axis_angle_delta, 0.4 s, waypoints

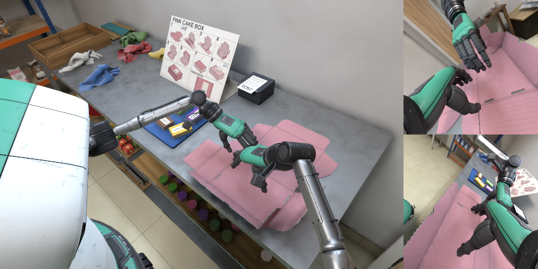R 501 -1 881, 0 6 -100, 9 99 6, 96, tips 15 -12 123, 21 105 124, 4 106 125, -13 107 122, -28 104 102. L 573 96 859, 6 -27 -96, -18 94 -28, 62, tips 15 -10 125, 21 -86 125, 4 -88 126, -13 -88 122, -27 -95 107. Base. Camera 137 -258 1510, 45 55 -71, 70 -70 -10

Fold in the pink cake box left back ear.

right position: -0.1 0.3 -7.4; rotation: -1.00 -0.03 0.00 3.1; thumb: 0.0 0.1 0.0; index: 0.0 0.0 0.0; middle: 0.0 0.0 0.0; ring: 0.0 -0.1 0.0; little: 0.0 0.0 0.0
left position: 3.0 4.2 0.3; rotation: -0.92 -0.22 0.33 16.3; gripper: 6.2; thumb: 0.0 0.2 0.0; index: 0.0 0.1 0.0; middle: 0.0 0.2 0.0; ring: 0.0 0.2 0.0; little: 0.0 0.7 0.2
base: 0.0 0.0 0.0
